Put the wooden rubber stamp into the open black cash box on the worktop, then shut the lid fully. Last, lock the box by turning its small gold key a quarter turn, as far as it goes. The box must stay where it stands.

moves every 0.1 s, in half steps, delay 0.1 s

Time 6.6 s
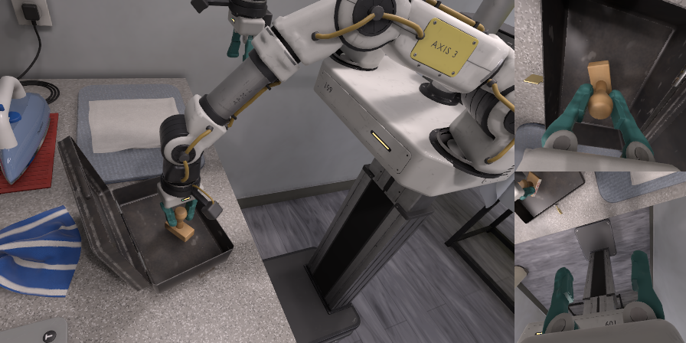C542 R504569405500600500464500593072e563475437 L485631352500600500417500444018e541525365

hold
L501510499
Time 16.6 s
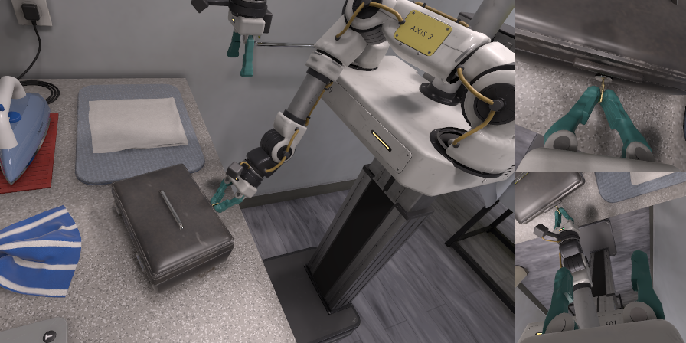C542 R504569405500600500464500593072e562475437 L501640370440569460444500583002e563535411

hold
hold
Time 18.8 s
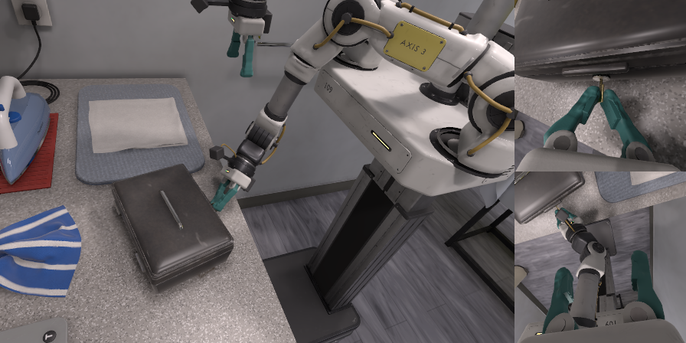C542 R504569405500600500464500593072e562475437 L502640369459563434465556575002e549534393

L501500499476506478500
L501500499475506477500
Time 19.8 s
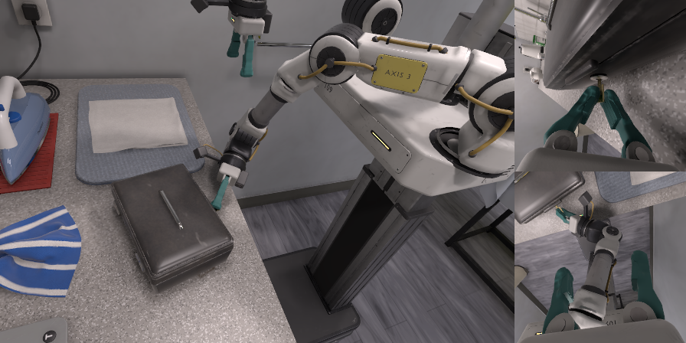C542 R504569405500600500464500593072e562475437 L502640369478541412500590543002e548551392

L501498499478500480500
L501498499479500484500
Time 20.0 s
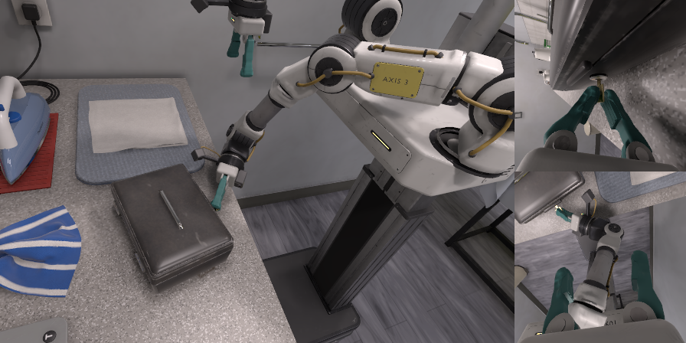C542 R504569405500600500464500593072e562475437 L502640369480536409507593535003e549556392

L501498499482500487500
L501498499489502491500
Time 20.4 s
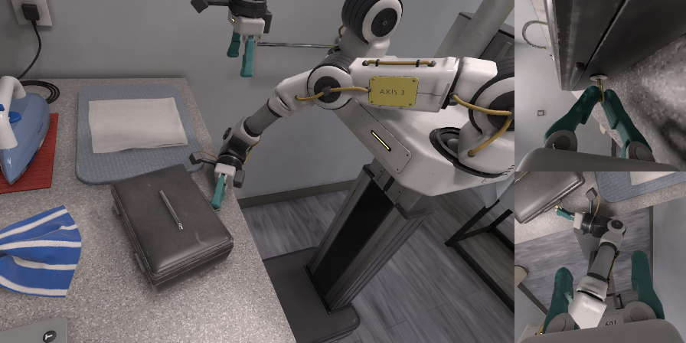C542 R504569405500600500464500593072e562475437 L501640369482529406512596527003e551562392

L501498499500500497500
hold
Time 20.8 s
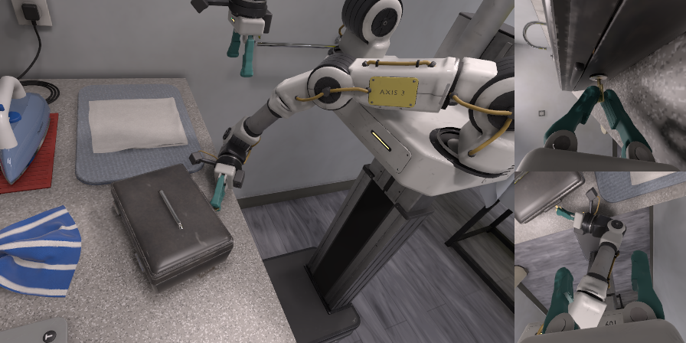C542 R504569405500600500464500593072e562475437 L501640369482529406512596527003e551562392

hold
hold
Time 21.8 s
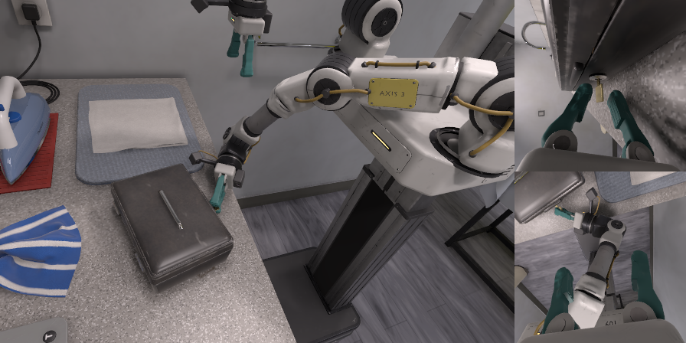C542 R504569405500600500464500593072e562475437 L502640370482529406513595527020e550561391

L514450561
L514428561500500500540
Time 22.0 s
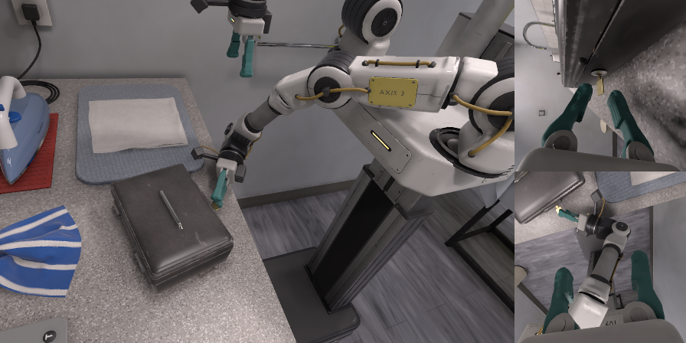C542 R504569405500600500464500593072e562475437 L503637376482529406513595527020e551558394

L513414548499500501540
L511414534499500501540
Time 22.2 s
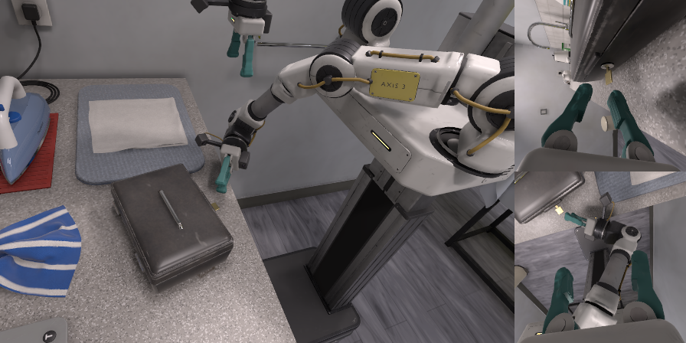C542 R504569405500600500464500593072e562475437 L504629382482530406513595528034e551551396

L508432523499498499525
L505456514499498499500
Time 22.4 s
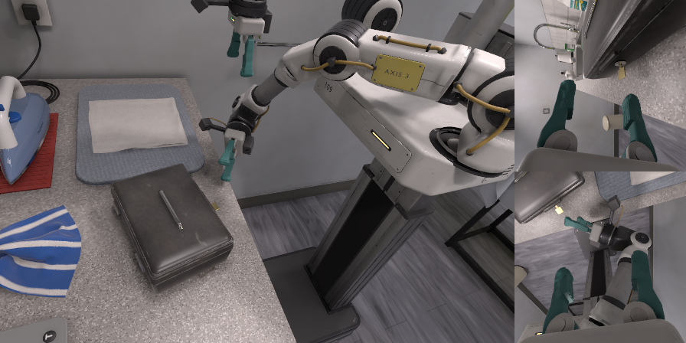C542 R504569405500600500464500593072e562475437 L505621385481529406513595527060e550544397

hold
L503492500
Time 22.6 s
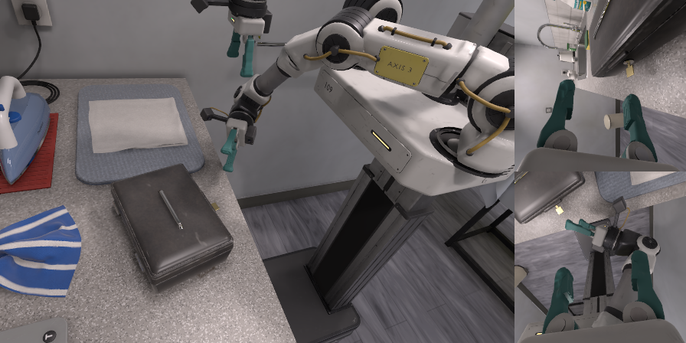C542 R504569405500600500464500593072e562475437 L505617387482529406514595527060e550543397

hold
hold
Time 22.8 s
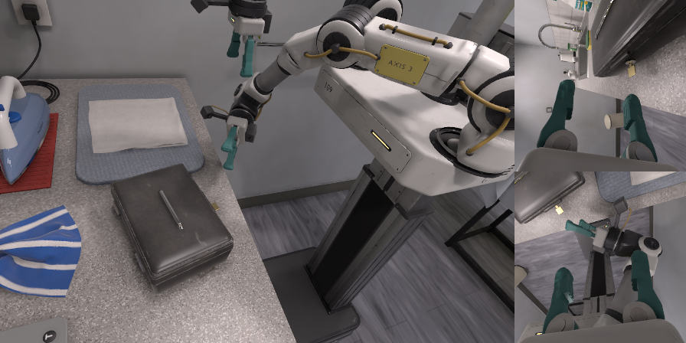C542 R504569405500600500464500593072e562475437 L505617387482529406514595527062e550543397

hold
hold
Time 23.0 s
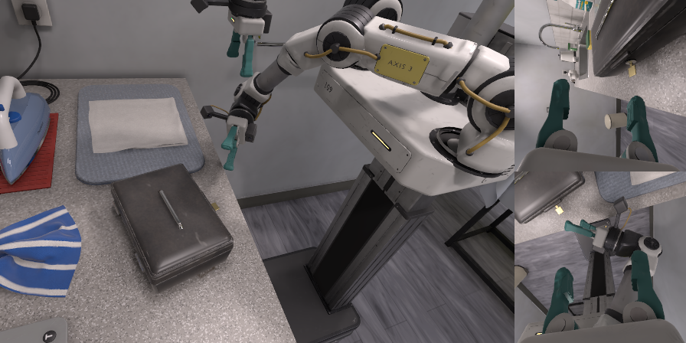C542 R504569405500600500464500593072e562475437 L505617387482529406514595527072e550543397

hold
hold
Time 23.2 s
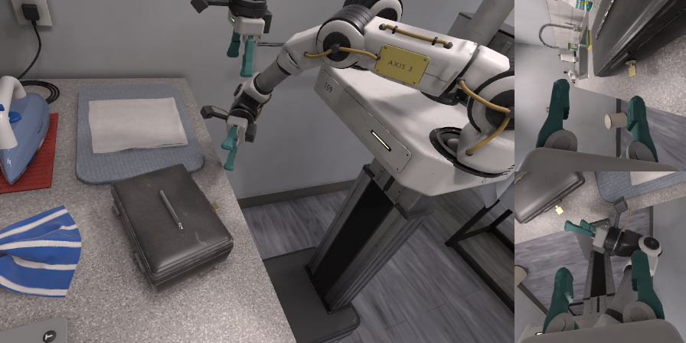C542 R504569405500600500464500593072e562475437 L505617387482529406514595527072e550543397

hold
hold
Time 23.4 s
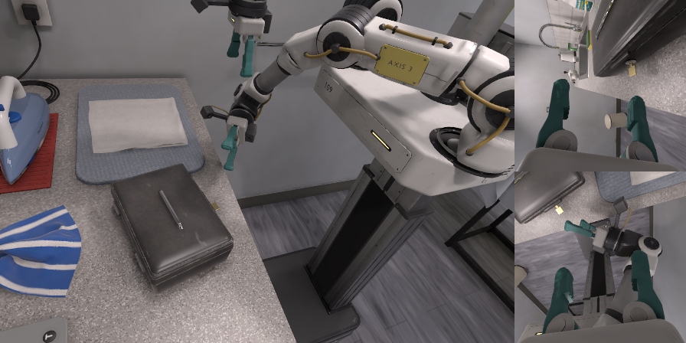C542 R504569405500600500464500593072e562475437 L505617387482529406514595527072e550543397

hold
hold
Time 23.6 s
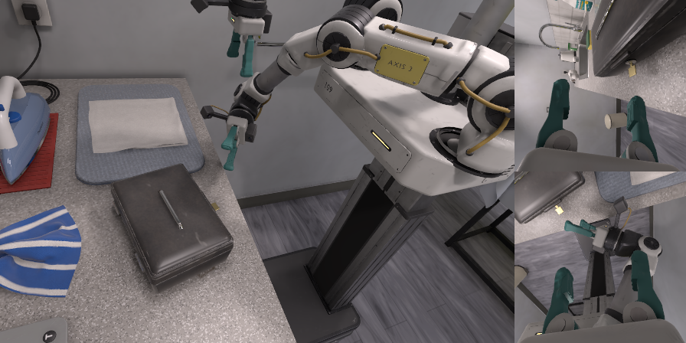C542 R504569405500600500464500593072e562475437 L505617387482529406514595527072e550543397

hold
hold
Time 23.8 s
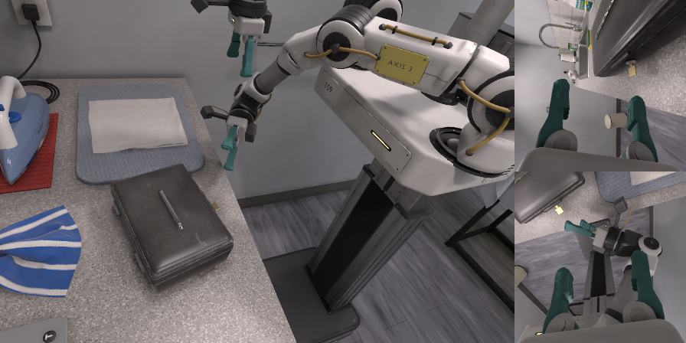C542 R504569405500600500464500593072e562475437 L505617387482529406514595527072e550543397

done
